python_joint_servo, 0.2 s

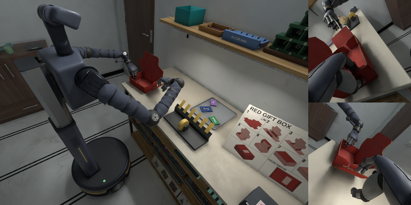R joints 37 41 -25 82 101 -74 -63, 566 -208 124, 10 38 -92, 23 89 40, 46, tips 15 17 124, 24 77 125, 6 77 125, -10 40 66, -21 39 59. L joints 63 39 -75 71 117 -64 -77, 559 145 44, -1 -16 -99, 5 99 -16, 3, tips 13 -36 123, 17 -54 125, 3 -53 124, -10 -43 56, -22 -42 50. Torso joints 711. Base. Camera -146 -823 807, 53 52 -67, 71 -70 2
right.servo_j([0.650, 0.711, -0.437, 1.427, 1.771, -1.287, -1.104])
right.gripper.move(0.046)
right.move_thumb(0.015, 0.017, 0.124)
right.move_index(0.024, 0.077, 0.125)
right.move_middle(0.006, 0.077, 0.125)
right.move_ring(-0.010, 0.040, 0.066)
right.move_little(-0.021, 0.039, 0.059)
left.servo_j([1.095, 0.684, -1.306, 1.244, 2.033, -1.113, -1.342])
left.gripper.move(0.003)
left.move_thumb(0.013, -0.036, 0.123)
left.move_index(0.017, -0.054, 0.125)
left.move_middle(0.003, -0.053, 0.124)
left.move_ring(-0.010, -0.043, 0.056)
left.move_little(-0.022, -0.042, 0.050)
torso.move(0.711)
base.move(0.000, 0.000, 0.000)

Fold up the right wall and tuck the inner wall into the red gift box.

right.servo_j([0.655, 0.718, -0.436, 1.371, 1.781, -1.327, -1.162])
right.move_thumb(0.015, 0.016, 0.124)
right.move_index(0.024, 0.078, 0.125)
right.move_middle(0.006, 0.078, 0.125)
left.servo_j([1.085, 0.673, -1.308, 1.217, 2.034, -1.113, -1.357])
left.gripper.move(0.000)
left.move_thumb(0.020, -0.068, 0.107)
left.move_index(0.020, -0.037, 0.117)
left.move_middle(0.005, -0.038, 0.115)
left.move_ring(-0.010, -0.044, 0.055)
